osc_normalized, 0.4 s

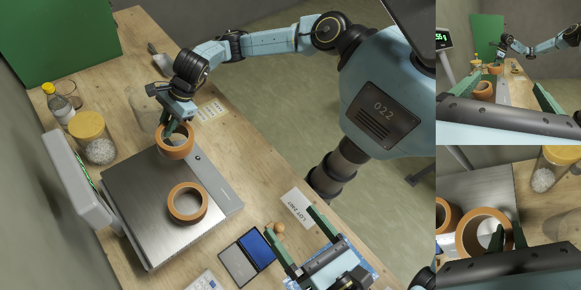R 493 -352 188, 46 4 -89, 9 -100 1, 19. L 431 62 306, -11 -99 -7, -97 12 -21, 110. Camera 677 83 838, -36 -40 -84, -81 59 7

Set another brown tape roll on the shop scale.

[0.391, 0.079, -0.114, -0.003, -0.004, -0.115, 1.00, 0.000, 0.001, 0.000, 0.000, 0.000, 0.000, -1.00]
